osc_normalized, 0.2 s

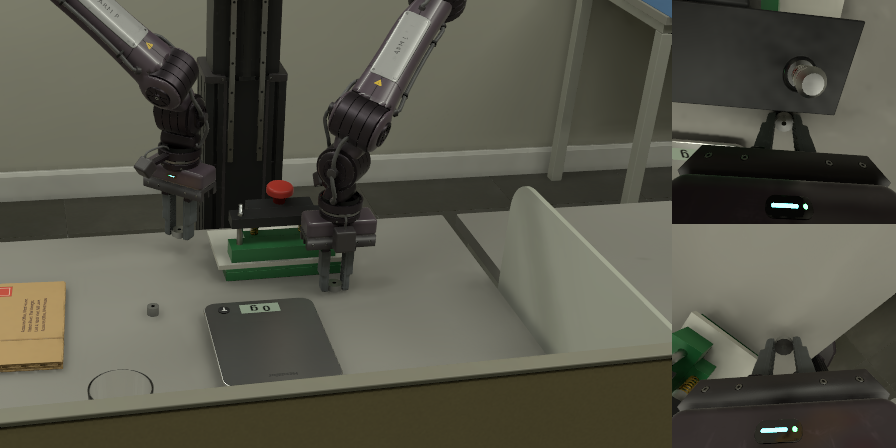R 319 -183 42, 0 0 -100, -66 -75 0, 24. L 482 42 15, 0 0 -100, 0 100 0, 23. Base. Camera 1963 -413 917, -85 26 -46, 26 96 7

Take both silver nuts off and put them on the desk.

[-0.003, 0.000, -0.127, -0.002, 0.002, -0.091, 1.00, -0.004, -0.002, 0.001, 0.000, 0.000, 0.000, 0.99, 0.000, 0.000, 0.000]
